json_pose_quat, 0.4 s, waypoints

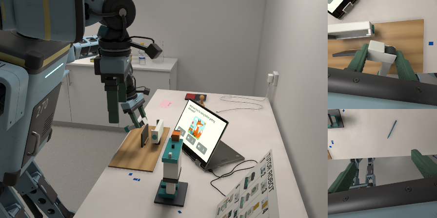R 409 -346 491, 0 0 -100, 0 -100 0, 110. L 401 274 161, 35 -5 -93, -45 -89 -12, 53. Base. Camera 520 -991 757, -1 92 -39, 100 2 1
{"right": {"position": [0.409, -0.346, 0.491], "rotation": [0.000, 1.000, 0.000, 0.000], "gripper": 0.110}, "left": {"position": [0.401, 0.274, 0.161], "rotation": [0.016, -0.954, 0.238, -0.181], "gripper": 0.053}, "base": [0.000, 0.000, 0.000]}

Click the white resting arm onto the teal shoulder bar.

{"right": {"position": [0.408, -0.346, 0.491]}, "left": {"position": [0.457, 0.139, 0.241], "rotation": [0.003, -0.913, 0.169, -0.372], "gripper": 0.043}}
